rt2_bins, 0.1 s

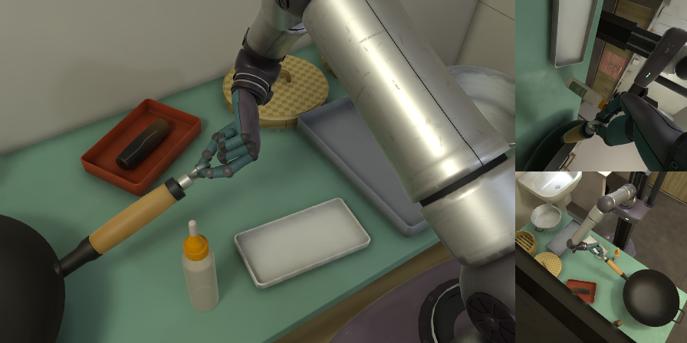R 509 101 1046, 1 94 -34, -97 -8 -25, 0, tips 15 43 123, 23 50 125, 7 50 125, -10 43 56, -22 42 51. Base. Camera 13 307 1620, 57 -36 -74, -52 -85 1

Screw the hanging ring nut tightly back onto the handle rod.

0 128 128 128 128 128 128 254 128 128 128 128 128 128 128 128 128 128 128 128 128 128 128 128 128 128
